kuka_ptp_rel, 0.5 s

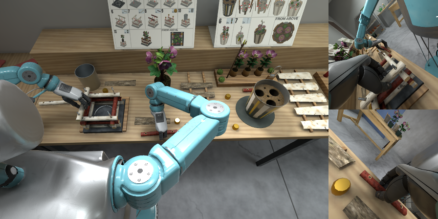R joints 79 51 -95 102 103 -101 -133, 333 -288 15, -4 -1 -100, -99 -10 4, 16, tips 16 32 124, 21 63 125, 4 63 125. L joints 104 42 -104 109 116 -47 -40, 416 73 138, 0 -4 -100, 8 100 -4, 17, tips 16 -30 125, 21 -62 125, 4 -61 126. Torso joints 318. Base. Camera 2 -293 787, 51 -1 -86, -2 -100 -1

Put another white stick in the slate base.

R: GRIP(1.3)
L: PTP_REL {A1 -0.79, A2 -0.07, A3 -0.18, A4 -0.24, A5 -0.53, A6 0.43, A7 -0.32}
L: GRIP(27.6)
L: SET_thumb({thumb_x 0.8, thumb_y 6.4, thumb_z 0.2})
L: SET_index({index_x 0.1, index_y -8.3, index_z 0.2})
L: SET_middle({middle_x -0.1, middle_y -8.2, middle_z -0.8})
